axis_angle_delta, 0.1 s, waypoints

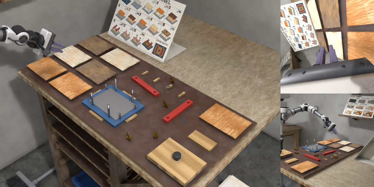R 893 106 1014, 72 -32 -61, -57 24 -79, 14. Base. Camera -219 -718 1837, 72 28 -63, 36 -93 0

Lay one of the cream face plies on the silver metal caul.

position: 2.6 3.5 -1.2; rotation: -0.39 -0.92 0.00 2.8
base: 0.0 0.0 0.0
